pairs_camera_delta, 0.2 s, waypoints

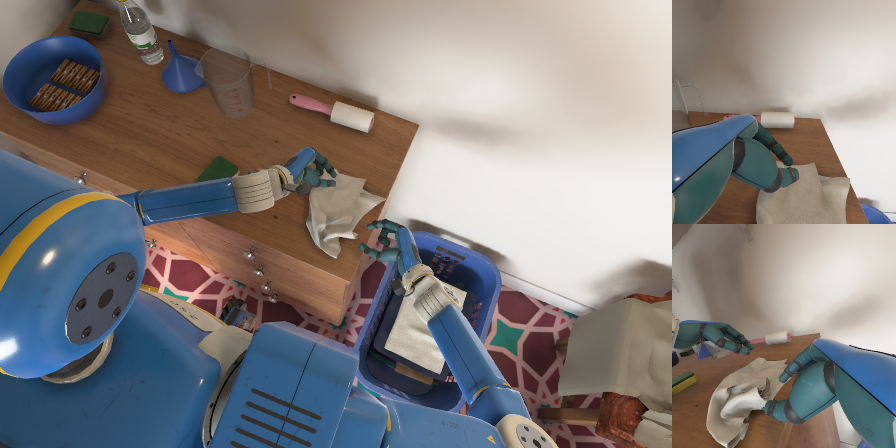R 72 29 1005, -80 -16 58, 36 -90 25, 19, tips 15 23 125, 15 70 125, 6 44 74. L -11 -105 1020, 67 30 68, -4 93 -37, 0, tips 15 -35 124, 16 -56 126, 6 -43 74. Base. Camera 1791, 2 -37 -93

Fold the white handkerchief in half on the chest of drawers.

R: position x=-7 y=-1 z=+5 rotation rx=-4.7 ry=-0.9 rz=+3.5 grip=+1 thumb thumb_x=+0 thumb_y=+0 thumb_z=+0 index index_x=-1 index_y=+0 index_z=+0 middle middle_x=+0 middle_y=+0 middle_z=-1 | L: position x=+28 y=+6 z=+27 rotation rx=-0.2 ry=+2.1 rz=+1.3 thumb thumb_x=-1 thumb_y=-4 thumb_z=+0 index index_x=+0 index_y=+5 index_z=+0 middle middle_x=+0 middle_y=+0 middle_z=+0 | base forward=+0 left=+0 turn_left=+0.0
